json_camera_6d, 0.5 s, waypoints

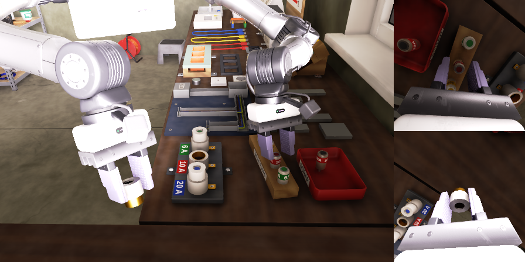R -97 80 452, 23 95 20, -72 31 -62, 34. L 168 40 651, 14 97 21, -96 19 -22, 37. Base. Camera 454, -4 -84 -53
{"right": {"position": [-0.097, 0.080, 0.452], "rotation": [0.651, 0.003, -0.759, -0.723, 0.310, -0.618], "gripper": 0.034}, "left": {"position": [0.168, 0.040, 0.651], "rotation": [0.252, 0.168, -0.953, -0.958, 0.185, -0.220], "gripper": 0.037}, "base": [0.000, 0.000, 0.000]}

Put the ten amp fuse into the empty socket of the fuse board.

{"right": {"position": [-0.097, 0.080, 0.451], "rotation": [0.654, 0.010, -0.757, -0.722, 0.308, -0.620], "gripper": 0.000}, "left": {"position": [0.169, 0.048, 0.656], "rotation": [0.252, 0.167, -0.953, -0.958, 0.186, -0.220], "gripper": 0.037}, "base": [0.000, 0.000, 0.000]}
